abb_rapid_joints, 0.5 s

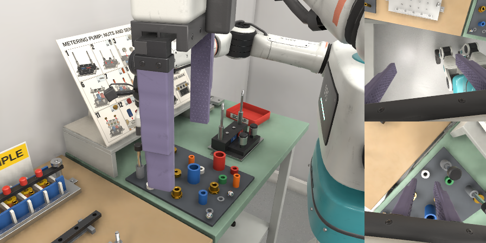R joints 98 5 -95 69 -80 89 47, 508 9 83, -1 0 -100, 28 -96 0, 37. L joints 162 54 -121 97 -47 115 -139, 330 320 366, 0 0 -100, 0 -100 0, 128. Torso joints 329. Base. Camera 240 609 549, 27 -84 -47, -95 -31 0
T_ROB_R: MoveAbsJ [97.9,5.3,-94.9,68.9,-80.5,89.2,46.8], vmax, fine, tool0;
T_ROB_R: g_MoveTo 36.6;
T_ROB_L: MoveAbsJ [162.0,54.5,-121.4,97.3,-47.4,115.1,-138.9], vmax, fine, tool0;
T_ROB_L: g_MoveTo 128.0;
Set_torso [328.9];
Set_base [0.0,0.0,0.0];

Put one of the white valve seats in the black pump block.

T_ROB_R: MoveAbsJ [97.2,4.2,-95.4,67.2,-81.5,88.2,45.4], vmax, fine, tool0;
Set_base [0.0,0.1,0.0];
